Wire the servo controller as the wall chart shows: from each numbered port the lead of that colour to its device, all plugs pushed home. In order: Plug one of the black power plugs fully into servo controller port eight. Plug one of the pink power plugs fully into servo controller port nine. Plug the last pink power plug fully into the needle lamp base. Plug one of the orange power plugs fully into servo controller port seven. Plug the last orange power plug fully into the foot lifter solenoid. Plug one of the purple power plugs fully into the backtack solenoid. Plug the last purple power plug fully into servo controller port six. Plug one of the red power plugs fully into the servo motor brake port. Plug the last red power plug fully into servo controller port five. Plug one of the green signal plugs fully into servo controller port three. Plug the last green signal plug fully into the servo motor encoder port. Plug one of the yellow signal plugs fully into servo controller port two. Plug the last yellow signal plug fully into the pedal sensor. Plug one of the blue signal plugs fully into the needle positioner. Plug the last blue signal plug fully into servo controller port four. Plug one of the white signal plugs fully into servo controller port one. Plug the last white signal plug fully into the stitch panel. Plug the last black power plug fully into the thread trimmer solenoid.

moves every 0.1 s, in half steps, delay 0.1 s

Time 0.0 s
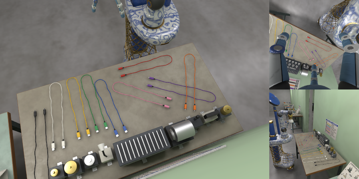C567 R475672433500600500595500530142t500418647i571541647m429541647e523629495

hold
R500504500
R500516500e500516500
R500532500e500534500
R500546500e498544502
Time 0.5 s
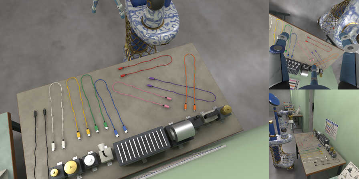C567 R475674433500600500595500530142t500418647i571541647m429541647e523630496

R500552500e498544504
R500550500e498544504
R500544500e500542502
R500540500e500540500
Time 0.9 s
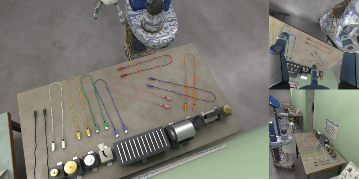C567 R475685433500600500595500530142t500418647i571541647m429541647e523640496

R500538500e500540500
R500536500e500540500
R500532500e502540498
R500522500e504534494
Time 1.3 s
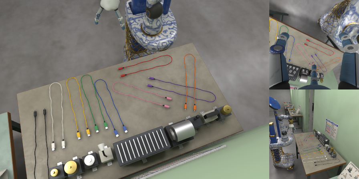C567 R475693433500600500595500530142t500418647i571541647m429541647e523648496

hold
hold
hold
hold
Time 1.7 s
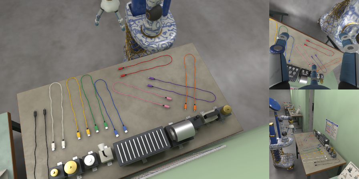C567 R475695433500600500595500530142t500418647i571541647m429541647e523653495

hold
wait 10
R500500496500506502500
R497502492498514506500
R495502484499524512500
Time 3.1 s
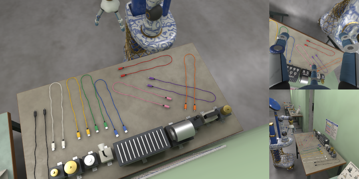C567 R475695432499600500596501527142t500418647i571541647m429541647e524653495

R490502479497534516500
R490506469496544520500
R487508465492552523500e524498478
R485512457488558525500e526498474
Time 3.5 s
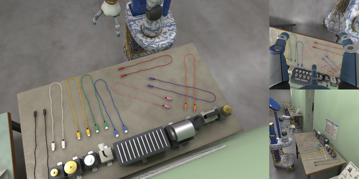C567 R473696427486599500599514499142t500418647i571541647m429541647e526652493

R482518449484562525500e520500472
R480522443480566528500e518500469
R478526442476566526500
R477534438470568524500
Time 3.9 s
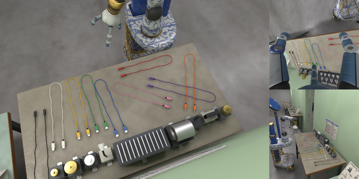C567 R468700416467595499583528452142t500418647i571541647m429541647e531652486

R477542434466564523500e505504464
R479548433461562519500e497506464
R479552435459558515500e491506465
R483556439459554509500e489508467
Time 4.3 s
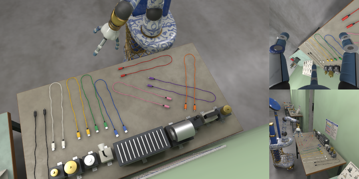C567 R463710402453588496547521414142t500418647i571541647m429541647e533653477

R486558443458550505500e486508469
R488558449460544501500e482508473
R493554454462538497500e480506477
R497548460465532495500e483506483
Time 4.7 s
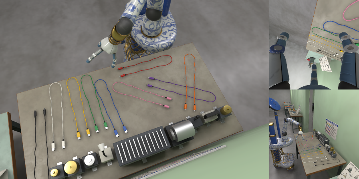C567 R460722390448585489512495401142t500418647i571541647m429541647e530655469

R498542468471526494500e483506487
R500534476478520496500e485506491
R501522482484514495500e490504495
R501512490490508497500
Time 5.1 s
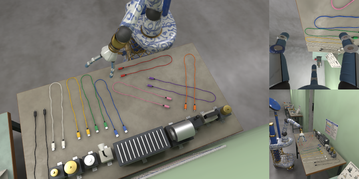C567 R459731384448584483493476403142t500418647i571541647m429541647e526656466

hold
R500500500498500500500
hold
hold
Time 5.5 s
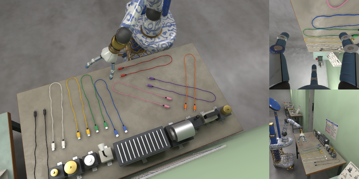C567 R459732383449584481490473404142t500418647i571541647m429541647e525657465

Rt500506500i494497500m506497500
Rt500518505i481489505m519489505
Rt500542507i474485506m529483506
Rt500542504i475485503m528483503
Rt500543498i482490500m528484499
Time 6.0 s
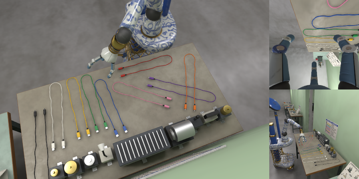C567 R459732383449584481490473404108t500439652i555532651m446531651e525657466

Rt500542490i488493497m528484495
Rt500534487i491495496m527485492
Rt500520490i492495496m526485489
Rm524486485
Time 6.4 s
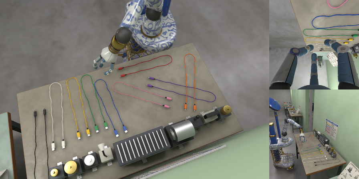C567 R459732383449584481490473404028t500495645i534520649m481511648e525657466

Rm522487483
Rm522487482
hold
R498504500
R490528501m522488482
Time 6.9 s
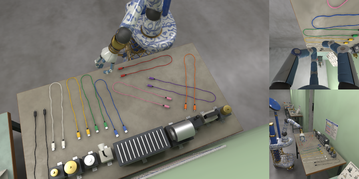C567 R459732383449584481490473404014t500500641i530517647m491504643e525657466

R480558501
R470580500
R464590501
R462596503
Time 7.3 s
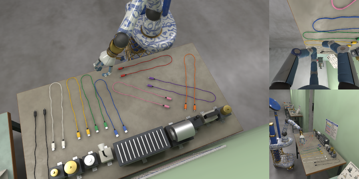C567 R455743383449584482490473404014t500500641i530517647m491504643e523659461

R466594503
R478570502
R490542501
R498518502
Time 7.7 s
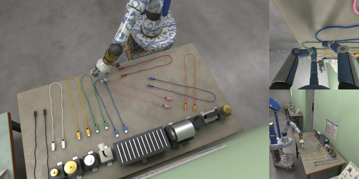C567 R448761383449584482490473404014t500500641i530517647m491504643e518664452

hold
R500500500
hold
hold
hold
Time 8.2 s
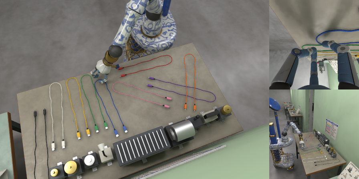C567 R448764384449584481490473404014t500500641i530517647m491504643e518665451

R498506498
R494512498
R494516500
R496514504
R497508510
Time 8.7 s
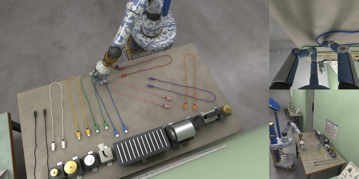C567 R447765383449584481490473404014t500500641i530517647m491504643e517665450

R493502519
R486500533
R485500541i501499500
R482500550i502498500
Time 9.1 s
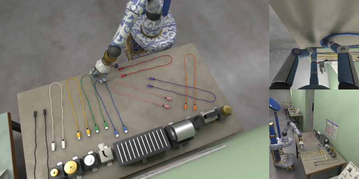C567 R446767387449584481490473404013t500500641i529518647m491504643e517665451

R480500556
R480502558i502497501
R480502556
R484502549i501497501
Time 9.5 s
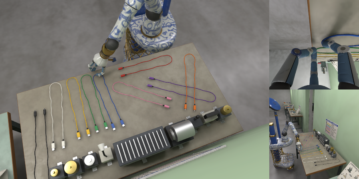C567 R442767399449584481490472404014t500500641i530517647m491504643e516662457

R485502539
R490502525i502497500
R495502512
R502498496i500501499
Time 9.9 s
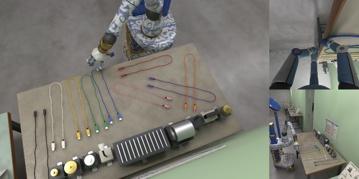C567 R439767407449584481490472404013t500500641i530515647m491504643e516660461

R505496482i499502500
R508490477i499502500
R508484479
R507468485i500501500
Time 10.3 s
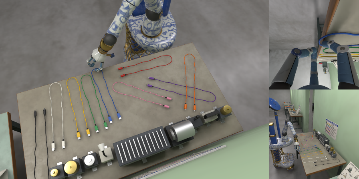C567 R440766405449584481490473404013t500500641i530516647m491504643e516661460

R507458489
R506470496
hold
hold
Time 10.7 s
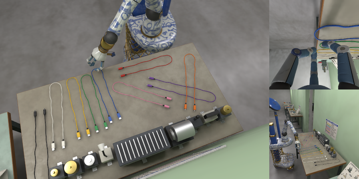C567 R441759402449584481490473404013t500500641i529517647m491504643e518659463

hold
R508484497500508500500t500489502i506504496m510495487
R519470493500518500500t500469500i501501490m488508490
R533468489500528500500t500470495i497498487e518496501
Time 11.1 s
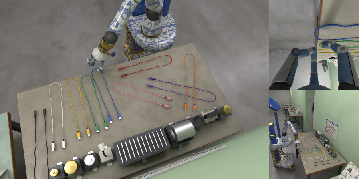C567 R442758402448584482488473405015t500498641i530518646m491504642e518659463

R541474487500534500500t500480490i493496490
R543478485500538500500t500496492i492495495
R547482482500538500500t500503496i493496499
R547488482500538500500t500505499m499500500
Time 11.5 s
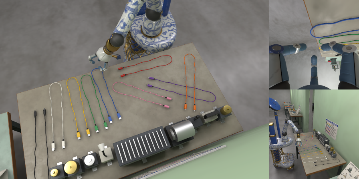C567 R450752400446584495466472410039t500469634i525514633m480512633e522658462

R547488484500538500500t500499501i499499499m501499499
R547488484500538498500t500506497i489494494m510494494
R547490486502538498500t500503499i499500500m501500500
R547490484502538500500t500506497i495497498m504497498
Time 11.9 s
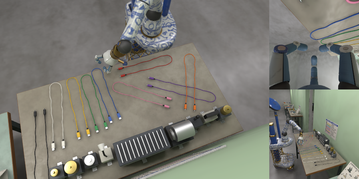C567 R460749397447584509443472423030t500473633i519511631m482510631e525660457

R547492484500538500500t500501501i504502503m495503503
R547492486500538500500m496502502
R547492486500538500500i504502502
R549492484502538500500
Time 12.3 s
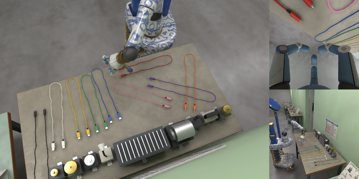C567 R469748395451584522425472439026t500477632i517510632m483510632e528663450

R551494484502538498500
R551494486500538498500
R551494486500538500500
R553494488500538500500
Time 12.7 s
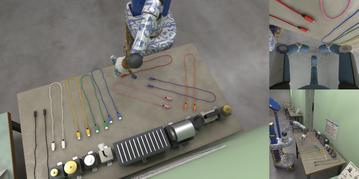C567 R481746392461584537410473466030t500477633i520511633m480511633e529668443

R553496488500536500500
R544496493500528500500
R534498497502520498500
R518498501
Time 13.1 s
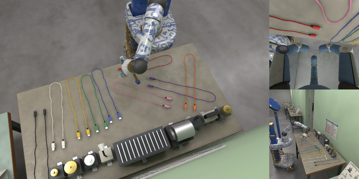C567 R493745389470584546405472489030t500477633i520511633m480511633e531672437

hold
R500500500500500500500
hold
hold
B500497500
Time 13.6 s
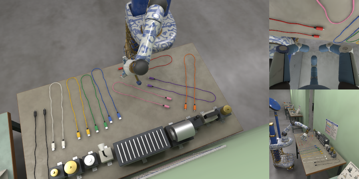C567 R495744389473584547404473493030t500477633i520511633m480511633e532672437

B501491500
B502484501
B503477501
B504471501
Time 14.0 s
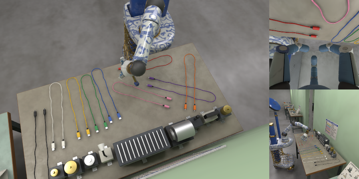C567 R491744387473584547404473493030t500477633i520511633m480511633e528672435

B505465501
B505459502
B506454502
B507448502
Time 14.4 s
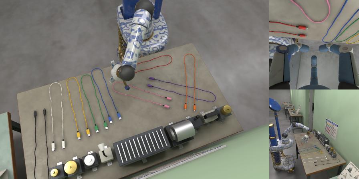C567 R477744381473584547404473493030t500477633i520511633m480511633e515672429

B507445502
B508441503
B508439503
B508436503
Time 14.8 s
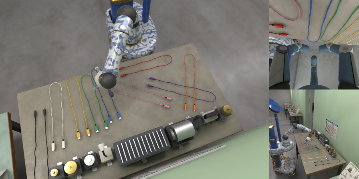C567 R459744372472584547404473492030t500477633i520511633m480511633e495672419

B508435502
B509434502
B509434503
B508435503
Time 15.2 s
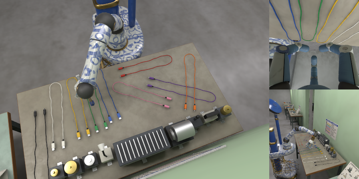C567 R431744357472584547404473491030t500477633i520511633m480511633e470672407

B508437503
B508439502
B508441502
B507445502
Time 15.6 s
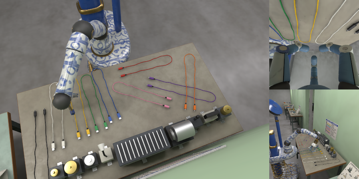C567 R408745345472584547404473491030t500477633i520511633m480511633e446672395

B507449502
B506454502
B505460502
B504465502
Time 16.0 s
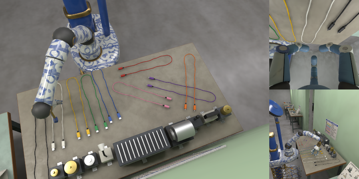C567 R390745336472584546404473490030t500477633i520511633m480511633e427672385

B504471501
B503478501
B502485501
B501491500
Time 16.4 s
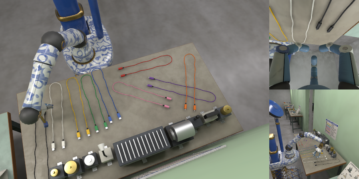C567 R380745330471584546404473490030t500477633i520511633m480511633e415672379

hold
hold
hold
R486500503500506500500
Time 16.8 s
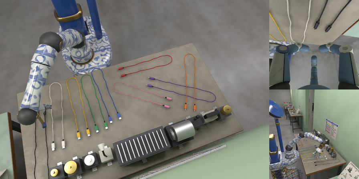C567 R379744330471584546404473490030t500477633i520511633m480511633e413672378

R470504504500514500500
R455524491500524500500
R450546478500530500500
R450566474500530500500
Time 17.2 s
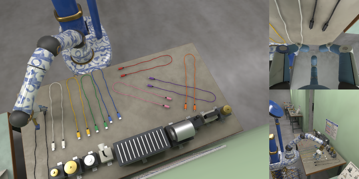C567 R372748329478584550404473502030t500477633i520511633m480511633e410675375

R458574479500526500500
R473564492500516500500
R486546503498508500500
R494522506
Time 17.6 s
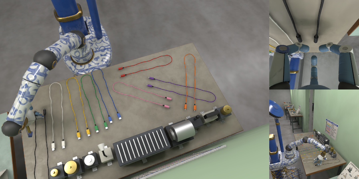C567 R365762326486583553405473517030t500477633i520511633m480511633e403688366

hold
hold
hold
hold
Rm510494503
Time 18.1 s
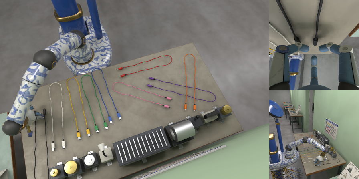C567 R364764326486584553405473518030t500477633i520511633m480511633e403688366

Rm511494503
Rm519489485
Rm519489484
Rm517490482
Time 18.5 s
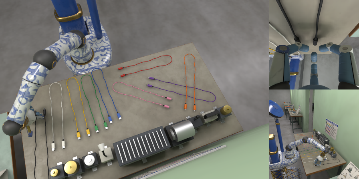C567 R364764326486584553405473518021t500477633i520511633m492505632e403688366

Rm514492480
Rm512493479
Rm510494481
hold
